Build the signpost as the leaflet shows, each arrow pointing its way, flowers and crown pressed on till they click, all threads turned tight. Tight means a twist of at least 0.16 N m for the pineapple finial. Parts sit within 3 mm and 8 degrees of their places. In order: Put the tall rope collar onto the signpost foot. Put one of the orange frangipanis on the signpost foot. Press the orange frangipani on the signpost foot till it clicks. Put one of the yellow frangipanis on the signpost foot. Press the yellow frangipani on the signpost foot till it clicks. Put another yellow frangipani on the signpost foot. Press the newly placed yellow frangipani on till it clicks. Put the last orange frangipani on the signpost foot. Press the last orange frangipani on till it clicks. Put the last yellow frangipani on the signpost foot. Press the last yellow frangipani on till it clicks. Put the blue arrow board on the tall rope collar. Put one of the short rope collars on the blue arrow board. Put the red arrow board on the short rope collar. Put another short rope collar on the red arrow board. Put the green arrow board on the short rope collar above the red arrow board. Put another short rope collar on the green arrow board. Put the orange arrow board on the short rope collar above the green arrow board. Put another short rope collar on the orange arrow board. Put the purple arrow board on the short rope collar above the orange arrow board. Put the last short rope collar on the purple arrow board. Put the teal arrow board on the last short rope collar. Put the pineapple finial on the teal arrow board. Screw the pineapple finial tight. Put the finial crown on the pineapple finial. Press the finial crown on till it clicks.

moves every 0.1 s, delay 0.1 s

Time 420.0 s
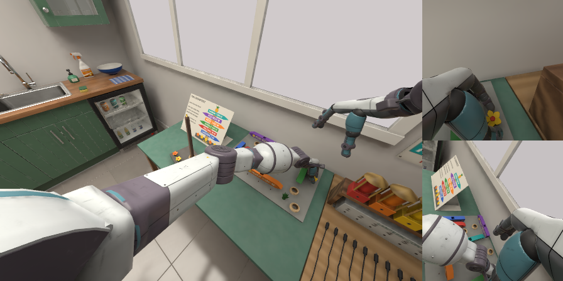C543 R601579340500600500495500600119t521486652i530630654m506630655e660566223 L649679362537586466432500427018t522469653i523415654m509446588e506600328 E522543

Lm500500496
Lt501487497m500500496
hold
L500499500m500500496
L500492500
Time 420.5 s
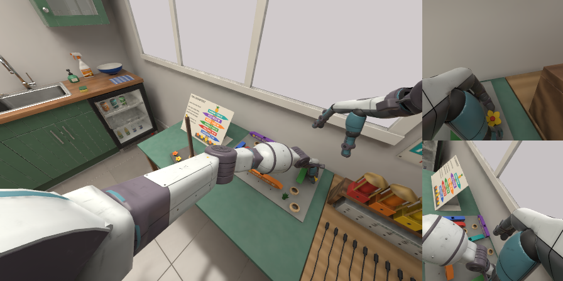C543 R601579340500600500495500600119t521486652i530630654m506630655e660566223 L649679362537586466432500427018t522469653i523415654m509446583e506600328 E522543

L499484500m500499497e493491511
L494475500
L486471498
L473476496
L461484494
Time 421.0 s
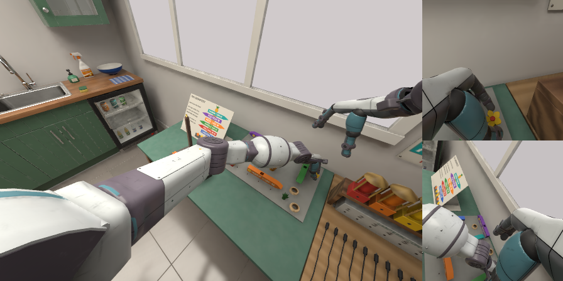C543 R601578340500600500495500600119t521486652i530630654m506630655e660566223 L643667361537587466432500427018t522469653i523415654m509445580e494596337 E522543

L452490493e445501522
L449492491499502500500e443500519
L448493491e443500515
L447494491e444501512
L447494491e445499509
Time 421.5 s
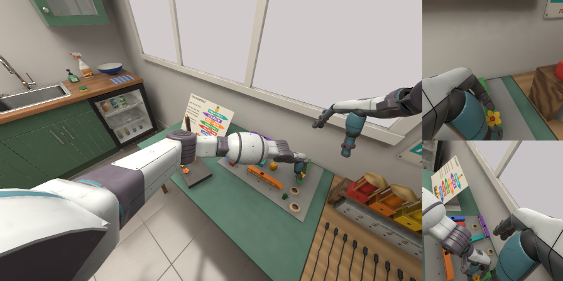C543 R601579340500600500495500600119t521486652i530630654m506630655e660566223 L619663357537587467432501427018t522469653i523415654m509445580e470597346 E522543

L447494491e447497507
L448494491
L448494491499502501500
L448494492
L447494494e448489499
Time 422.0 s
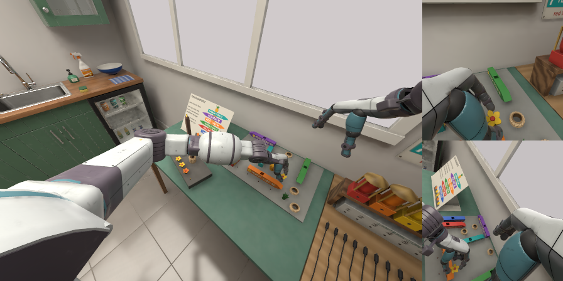C543 R601578340500600500495500600119t521486652i530630654m506630655e660566223 L588658352536587466431501428018t522469653i523415654m509445580e434596348 E522543

L447496494e448487497
L447496496e449486494
L446497496499502500500e449486492
L446498498e450484491
L446500499e452483489
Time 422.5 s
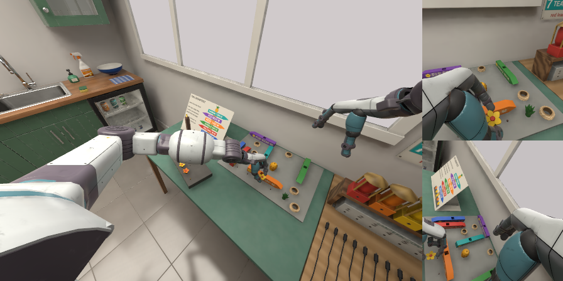C543 R601579340500600500495500600119t521486652i530630654m506630655e660566223 L561656350536587466430501428018t522469653i523415654m509445580e412591345 E522543

L447499501e453480487
L447500502499501501500
L447502504
L447503505
L446504506499502500500
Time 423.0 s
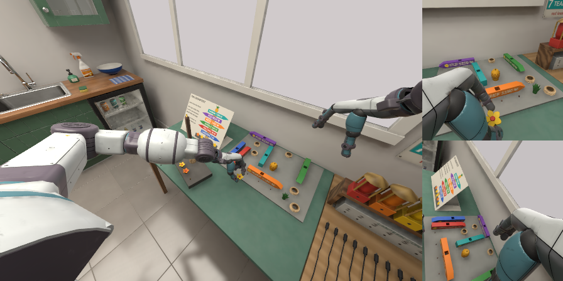C543 R601578340500600500495500600119t521486652i530630654m506630655e660566223 L532656351536587465430500429018t522469653i523415654m509445580e386581338 E522543

L447504508e464472482
L447505509e467473482
L448506510e470476481
L448508511
L449506513500501500500t502487497m500499499
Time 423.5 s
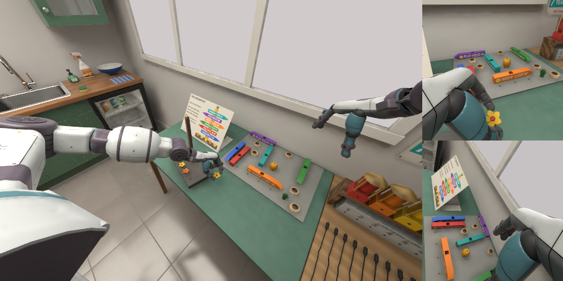C543 R601578340500600500495500600119t521486652i530630654m506630655e660566223 L501659356535587464429500430018t522469653i523415654m509445580e363566324 E522543

L449508513
L450509514
L451509514500501501500
L453510514
L457508513500501500500
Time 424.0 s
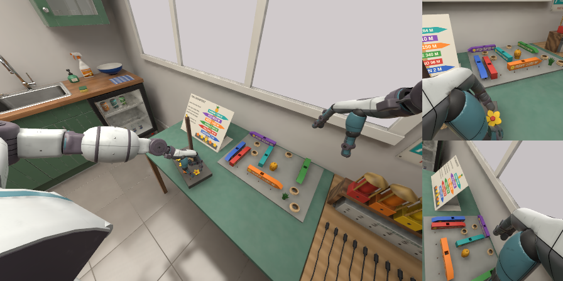C543 R601578340500600500495500600119t521486652i530630654m506630655e660566223 L474664364534587464428500431019t522469653i523415654m509444579e352562313 E522543

L468506510
L479504507
L490503503
L497501501
hold
